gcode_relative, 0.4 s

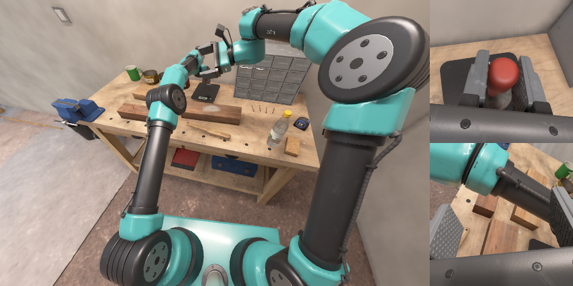R 627 117 1241, -1 96 -28, 84 16 52, 94. L 984 171 1046, 80 -40 -44, -45 -89 0, 27. Camera 44 8 1494, 61 7 -79, 11 -99 0

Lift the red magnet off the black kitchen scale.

T2 G91 G1 X-21.5 Y4.3 Z5.6 A0.0 B0.0 C0.0 S0.0
